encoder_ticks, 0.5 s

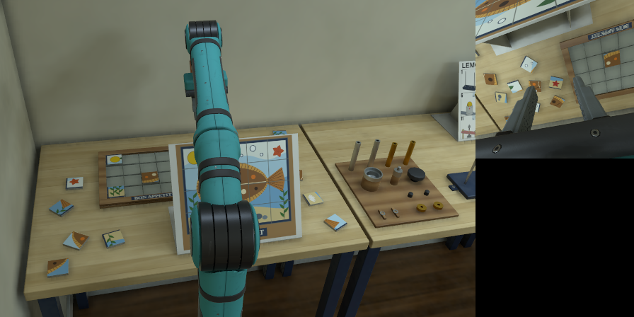R joints -4 -1 81 -4 99 -3, 633 26 296, 1 -7 -100, -11 99 -8, 50. Base. Camera -489 56 1010, 79 -9 -61, -6 -100 7
1999,2037,2974,1998,3174,2018,50,0,0,2048

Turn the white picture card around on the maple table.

2114,2012,2989,2030,3186,2427,50,0,0,2048
